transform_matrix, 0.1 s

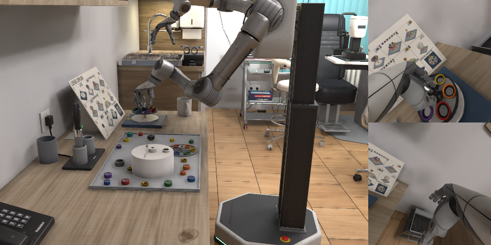R 634 -297 379, 0 0 -100, 100 -8 0, 104, tips 9 -10 133, 25 112 135, 7 113 135, -11 113 131. L 653 33 87, 0 -2 -100, -100 6 0, 18, tips 15 -32 134, 26 -66 135, 7 -66 135, -11 -47 60. Base. Camera 118 1794 574, 18 -94 -30, -98 -19 1
right matrix: 0.084 0.996 0.003 0.634 0.996 -0.084 0.001 -0.297 0.001 0.002 -1.000 0.379; gripper: 0.104; thumb: 0.009 -0.010 0.133; index: 0.025 0.112 0.135; middle: 0.007 0.113 0.135; ring: -0.011 0.113 0.131
left matrix: -0.060 -0.998 -0.002 0.653 -0.998 0.060 -0.019 0.033 0.019 0.001 -1.000 0.087; gripper: 0.018; thumb: 0.015 -0.032 0.134; index: 0.026 -0.066 0.135; middle: 0.007 -0.066 0.135; ring: -0.011 -0.047 0.060
base: 0.000 0.000 0.000

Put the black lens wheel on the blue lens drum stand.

right matrix: 0.084 0.996 0.002 0.634 0.997 -0.084 0.000 -0.297 0.000 0.002 -1.000 0.379
left matrix: -0.060 -0.998 0.001 0.653 -0.998 0.060 -0.021 0.033 0.021 -0.002 -1.000 0.063; gripper: 0.003; thumb: 0.013 -0.048 0.129; index: 0.024 -0.057 0.132; middle: 0.007 -0.059 0.132
